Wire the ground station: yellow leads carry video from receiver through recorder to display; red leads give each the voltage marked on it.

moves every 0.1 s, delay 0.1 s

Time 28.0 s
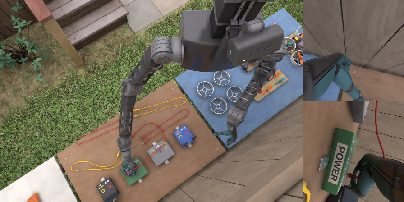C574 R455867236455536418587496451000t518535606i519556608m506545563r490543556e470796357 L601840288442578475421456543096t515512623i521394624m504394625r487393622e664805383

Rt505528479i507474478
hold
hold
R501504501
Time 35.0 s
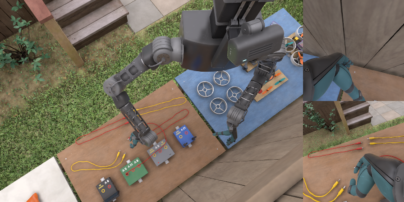C574 R462862285448569450488552585010t517529606i518565608m506544574r490540566e450776353 L601840288442578475421456543096t515512623i521394624m504394625r487393622e664805383

R508510513527490500500
R509512512527491499500
R508513509524492499500
R506515507520494498500
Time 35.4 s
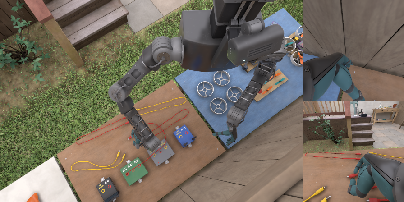C574 R466867291454585474474516595010t517529606i518565608m506544574r490540566e456780346 L601840288442578475421456543096t515512623i521394624m504394625r487393622e664805383

R503517505513496498500
R501517503507498499500
R499515501
R499511500
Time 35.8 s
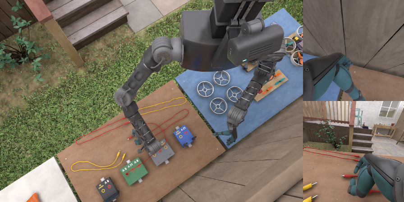C574 R467874293457589486469500595010t517529606i518565608m506544574r490540566e463784341 L601840288442578475421456543096t515512623i521394624m504394625r487393622e664805383

R499507500
R499505500
hold
hold
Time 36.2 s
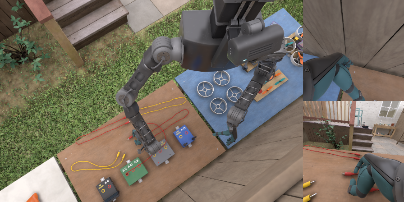C574 R467877293457589486469500595010t517529606i518565608m506544574r490540566e465785341 L601840288442578475421456543096t515512623i521394624m504394625r487393622e664805383

hold
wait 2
R496501502500497500500
R493502504500495500500
R491503505500492500500
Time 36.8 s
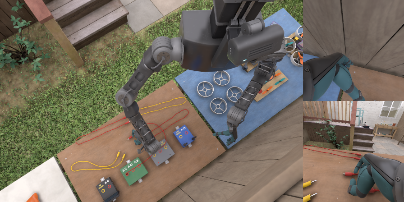C574 R466877294457589485467500594010t517529606i518565608m506544574r490540566e465785341 L601840288442578475421456543096t515512623i521394624m504394625r487393622e664804383

R492503504500489500500
R492504504500487500500
R493504504500487500500
R495504504500488500500
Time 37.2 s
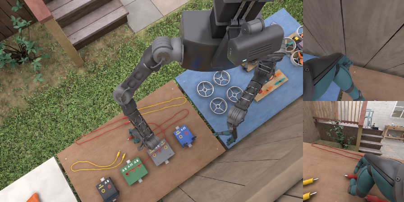C574 R462878295460589478452500588010t517529606i518565608m506544574r490540566e461783344 L601840288442578475422456543096t515512623i521394624m504394625r487393622e665804383

R496505502500489499500
R497508502500492500500
R497511502500495500500
R499511501500497500500
